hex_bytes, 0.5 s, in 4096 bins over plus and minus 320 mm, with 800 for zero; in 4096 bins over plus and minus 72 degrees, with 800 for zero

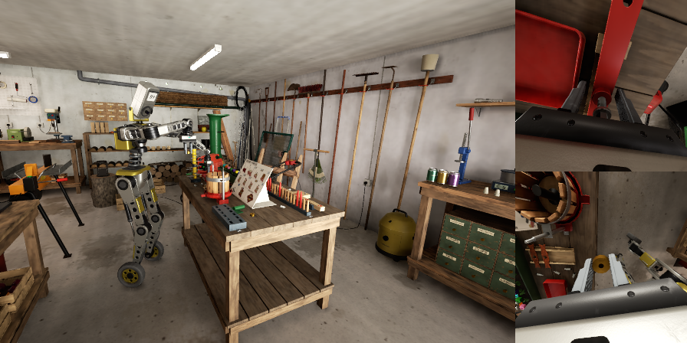R -497 247 1725, 0 100 0, -73 0 -68, 29. L -494 538 2382, 0 100 0, -49 -1 87, 54. Base. Camera 1346, 1 21 98, 100 -3 0

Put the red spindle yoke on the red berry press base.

800800800800800800FFF7FE802801800800800DE8800800800
